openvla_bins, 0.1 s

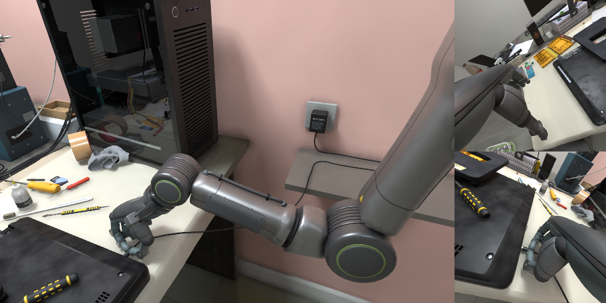R -216 229 633, -8 93 36, -85 -25 47, 0, tips 21 44 128, 22 66 130, 8 53 75, -12 51 67, -26 49 61. L -490 329 -13, 4 85 52, 94 14 -30, 114, tips 18 13 147, 25 -124 148, 5 -124 149, -15 -125 145, -33 -123 122. Camera 522, -3 -85 -52

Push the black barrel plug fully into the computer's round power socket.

127 129 127 128 128 128 1 128 128 128 128 128 128 128 128 128 128 128 128 128 128 128 128 128 128 128 128 128 255 128 128 128 128 128 128 128 128 128 128 128 128 128 128 128
